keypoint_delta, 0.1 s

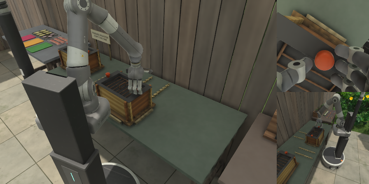R -39 778 1086, 1 100 0, -21 0 -98, 41, tips 0 -31 176, 30 29 177, 0 33 178, -30 27 177. Base. Camera 1016, -2 59 80, 100 4 0

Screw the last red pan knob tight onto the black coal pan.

R500499494471500496527500507t500499500i500500500m500496500r500502501 B500500500
